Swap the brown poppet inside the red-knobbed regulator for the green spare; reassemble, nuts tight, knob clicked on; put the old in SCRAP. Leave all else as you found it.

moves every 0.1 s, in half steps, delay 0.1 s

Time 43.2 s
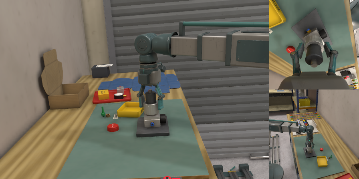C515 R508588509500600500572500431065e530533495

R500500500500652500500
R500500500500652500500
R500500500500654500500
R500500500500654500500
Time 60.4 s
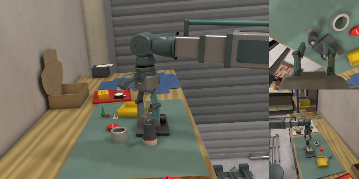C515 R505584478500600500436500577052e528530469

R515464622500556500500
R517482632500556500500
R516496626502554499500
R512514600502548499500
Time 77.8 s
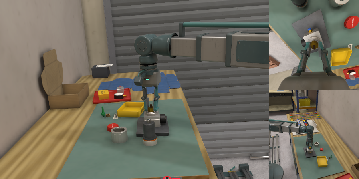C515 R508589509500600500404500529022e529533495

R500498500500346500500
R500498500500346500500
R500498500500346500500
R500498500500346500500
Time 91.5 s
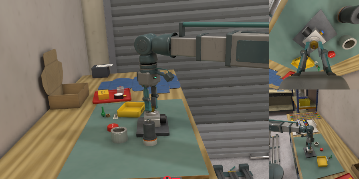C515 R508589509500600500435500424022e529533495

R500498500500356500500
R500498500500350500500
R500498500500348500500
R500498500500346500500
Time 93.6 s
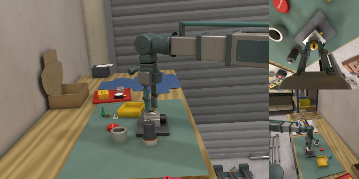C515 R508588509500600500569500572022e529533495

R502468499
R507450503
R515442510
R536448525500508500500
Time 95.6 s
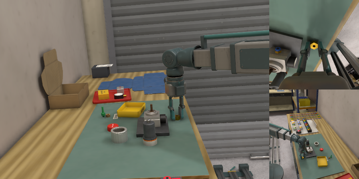C515 R533606525500600500596500528022e552547508

R500500500500500500510
hold
hold
hold
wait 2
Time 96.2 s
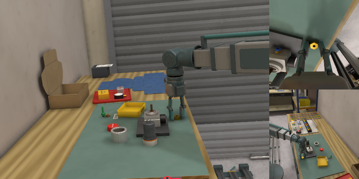C515 R533606525500600500596500528033e552547508

R500492500
R500478500
R497452499
R496422498500498500500
R491398494500496500492
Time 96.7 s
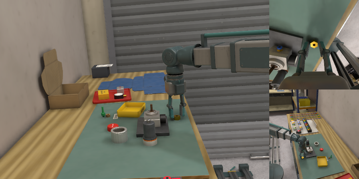C515 R533603525500600500596500528033e552545508

R484384489500492500500
R476386484500490500500
R468396478500488500500
R457414472500488500500
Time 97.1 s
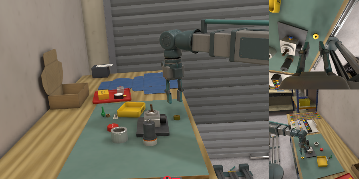C515 R531586524500600500595500532026e550531507

R449432466499488498500
R438454460499488498500
R430478454500488500500
R425504450500488500500
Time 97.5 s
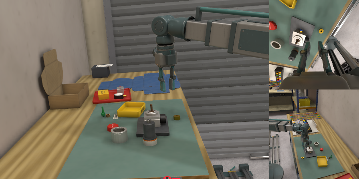C515 R522573518500600500592499539025e540520502

R422528449498488501500
R434542456498490501500
R451548469498492501500
R471538480500494500500
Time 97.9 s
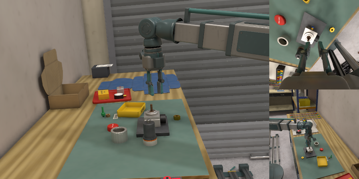C515 R512576511500600500590500544025e532523497

R487524489
hold
R497504499
hold
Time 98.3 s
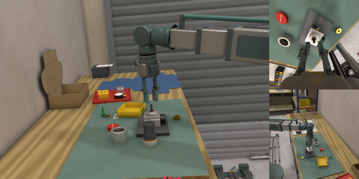C515 R508581508501600500589499546025e529527495

hold
R500518500
R500534500
R500544500
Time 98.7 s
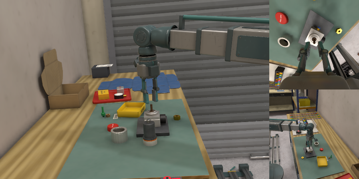C515 R508583509500600500589500546025e529528495

R500542500
R501528502
hold
R500506500
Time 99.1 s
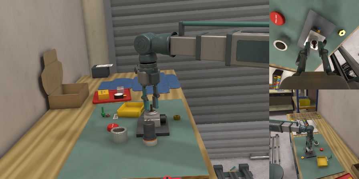C515 R508588509500600500589499546025e529533495

R500502500500500500475
hold
hold
hold
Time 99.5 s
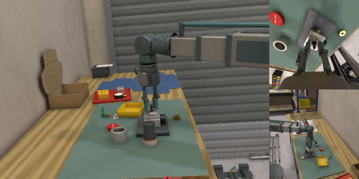C515 R508589509500600500589500546020e529533496

hold
hold
hold
hold
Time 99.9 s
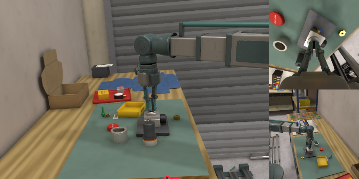C515 R508589509500600500589499546006e529533496

R500484500
R500468500
R498452508
R492444521
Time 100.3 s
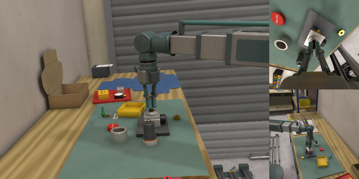C515 R508585509500600500589500546006e529530496

R479444550
R465448577500502500500
R454460602500504500500
R448472618500508500500
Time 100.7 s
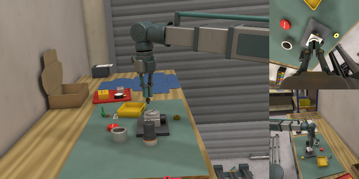C515 R504577519500600500589500545006e524523505

R446490624500508500500
R446506624501508502500
R452524613501508502500
R458540600501508502500
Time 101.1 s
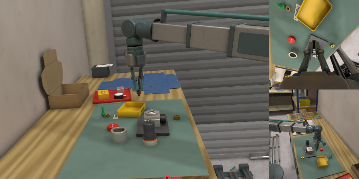C515 R496576536500600500591500542006e517521519

R466556579500508500500
R473568563500510500500
R482580544500510500500
R487584529
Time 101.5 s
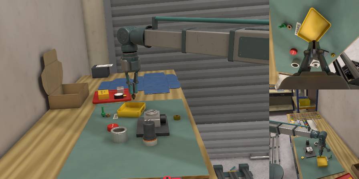C515 R491585549500600499593500537006e511528532

R493578516502506499500
R497564507502506499500
R499540503
R500520500
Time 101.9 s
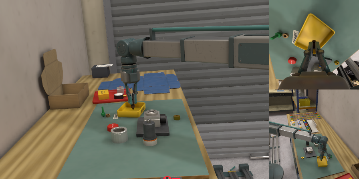C515 R490596551500600500594500534006e509539536

hold
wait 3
R500504500
R500510500
R500514500
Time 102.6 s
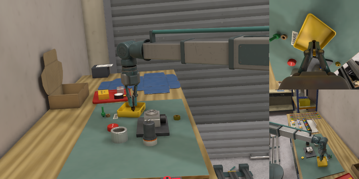C515 R490598551500600500594499533006e509541535

R500516500
R500516500
R500500500
hold
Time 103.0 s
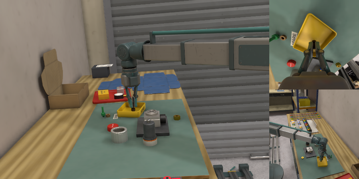C515 R490599551500600500594500533006e509542535

hold
hold
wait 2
R500500500500500500514
hold
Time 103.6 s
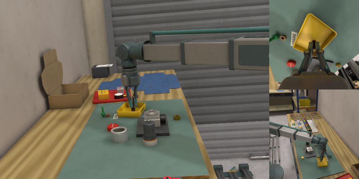C515 R490599551501600500594499533006e509542535

hold
hold
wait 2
R500496500
R500480500
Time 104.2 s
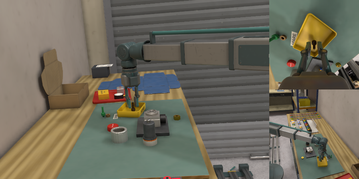C515 R490599551500600500594499533020e509542535

R497464499500500500504
R490450499500498500500
R476446496500496500500
R449450493500494500500
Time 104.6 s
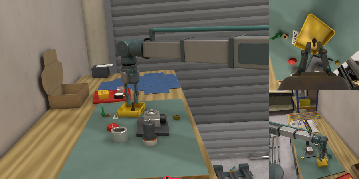C515 R489595551500600500594499533023e508538535

R421460489500492500500
R393474485500490500500
R377490483498490501500
R375504482498490501500
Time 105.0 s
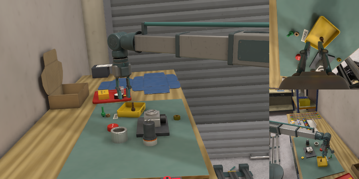C515 R479588550500600500593499537024e499532535

R389516483500490500500
R417528487501492502500
R446530493501494502500
R472524496
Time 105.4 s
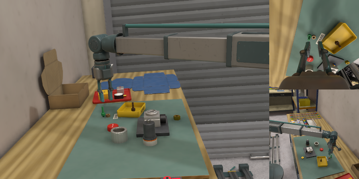C515 R460590547500600500591500542024e480535533

hold
hold
hold
R500512500
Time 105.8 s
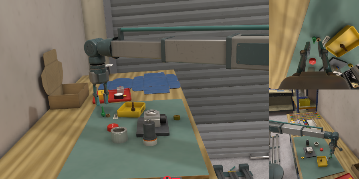C515 R457593547500600500590500543024e478536533

R500524500
R500532500
R500530500
R500522500
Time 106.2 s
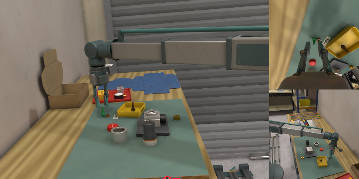C515 R457595547500600500590500543024e478538533

hold
hold
R500502500500500500476
hold
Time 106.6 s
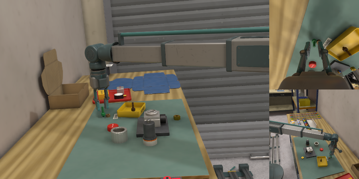C515 R457598547500600500590500543024e478541533

hold
hold
hold
hold
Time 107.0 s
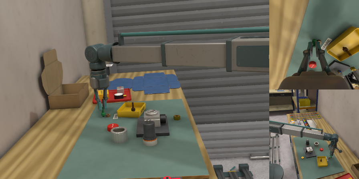C515 R457598547500600500590500543007e478541533

hold
hold
R500484500
R503470498
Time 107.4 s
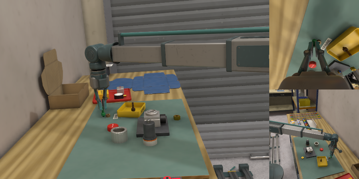C515 R457598547500600500590500543006e478541533

R515454491
R532446476499498498500
R557444459
R577444442
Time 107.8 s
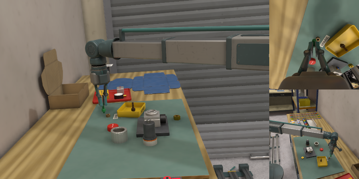C515 R459592546500600500590500543006e480536532

R593450430500498500500
R602456424
R604462421
R607470421500498500500
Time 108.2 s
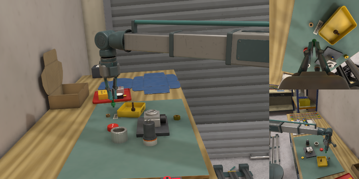C515 R472584536500600500590500544006e493529522

R606474420
R607478419
R607484419499498498500
R606492420
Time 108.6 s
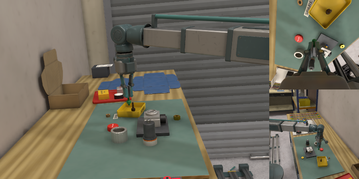C515 R491579521500600500589500545006e515524506

R595502429
R579512441
R552524462
R527532479
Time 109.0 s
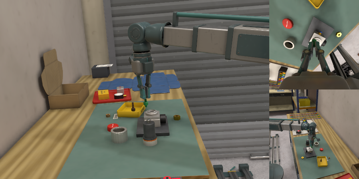C515 R505579511500600500589500546006e526525498

R509526492
R503516498
hold
hold
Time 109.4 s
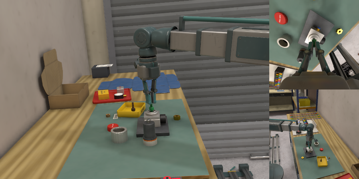C515 R508583509500600500589500546006e529528496

hold
hold
R500504500
R500508500
R499512498
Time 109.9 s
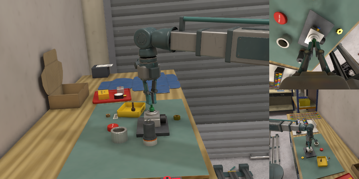C515 R508583509500600500589500546006e529528496

R499514498
R499514498
R500516500
R500514500
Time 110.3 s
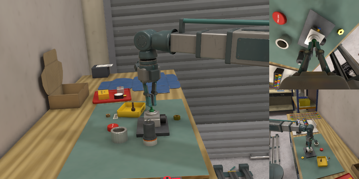C515 R508586508500600500589500546006e529531495

hold
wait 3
R500502500500500500514
hold
hold
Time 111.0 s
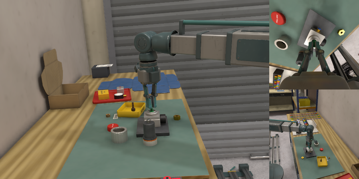C515 R508587508500600500589500546006e529531495

hold
hold
hold
R500498500
